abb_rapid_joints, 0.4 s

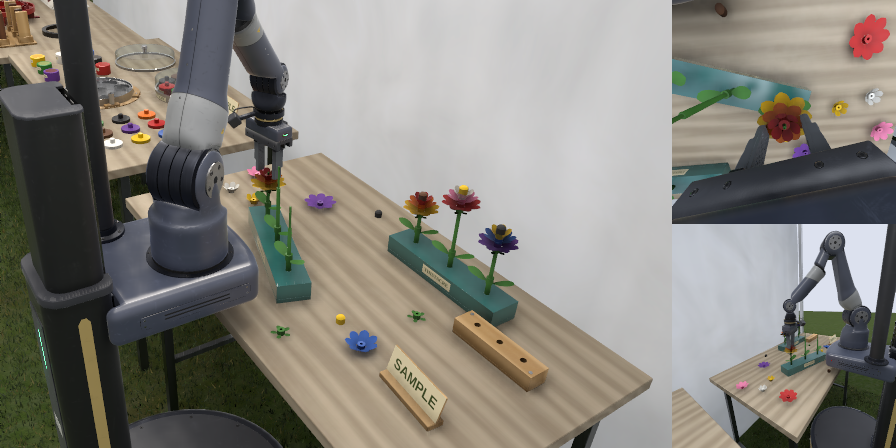R joints -36 28 108 0 43 24, 351 210 174, 1 1 -100, -20 98 1, 47. Torso joints 550. Base. Camera -359 -1013 876, 52 69 -51, 82 -57 6
MoveAbsJ [-35.7,28.0,108.2,0.2,43.3,24.3], vmax, fine, tool0;
g_MoveTo 46.9;
Set_torso [549.7];
Set_base [0.0,0.0,0.0];

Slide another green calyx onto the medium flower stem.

MoveAbsJ [-35.3,25.7,107.7,0.1,46.1,23.9], vmax, fine, tool0;
